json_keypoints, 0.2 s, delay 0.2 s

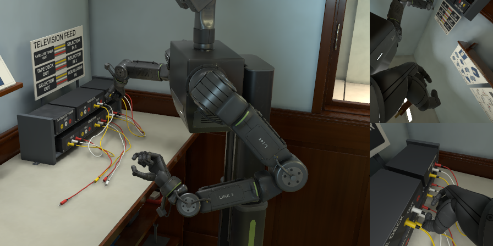R 294 -775 171, 63 0 -78, -47 -80 -38, 10, tips 15 23 90, 15 56 92, 6 36 62, -8 34 55, -18 33 50. L 286 155 291, 91 3 41, 17 89 -43, 11, tips 14 -23 91, 14 -56 92, 6 -37 63, -8 -34 56, -18 -33 50. Base. Camera 421 1407 892, -21 -91 -36, -98 21 3
{"right": {"points": [218.9, -774.6, 264.2, 301.3, -762.4, 176.5, 287.1, -786.7, 165.0], "thumb": [14.7, 22.9, 90.4], "index": [14.6, 55.6, 91.6], "middle": [5.7, 36.3, 62.0], "ring": [-8.0, 34.1, 55.1], "little": [-18.2, 33.2, 49.8]}, "left": {"points": [176.8, 151.7, 242.2, 288.9, 168.5, 284.5, 283.8, 141.4, 297.8], "thumb": [14.3, -23.1, 90.7], "index": [14.3, -55.7, 92.1], "middle": [5.6, -36.9, 62.6], "ring": [-8.3, -33.9, 55.7], "little": [-18.0, -33.0, 50.2]}, "base": [0.0, 0.0, 0.000]}

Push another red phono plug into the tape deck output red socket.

{"right": {"points": [153.0, -735.2, 287.6, 235.5, -722.9, 199.9, 221.3, -747.2, 188.4], "thumb": [14.8, 23.0, 90.4], "index": [14.9, 55.7, 91.4], "middle": [5.6, 36.4, 61.3], "ring": [-8.1, 34.1, 54.5], "little": [-18.1, 33.2, 49.9]}, "left": {"points": [176.4, 151.8, 242.2, 288.4, 168.6, 284.6, 283.3, 141.5, 297.9], "thumb": [14.4, -22.5, 90.7], "index": [14.3, -55.5, 92.0], "middle": [5.5, -36.9, 62.7], "ring": [-8.5, -34.1, 54.9], "little": [-17.4, -33.1, 49.6]}}
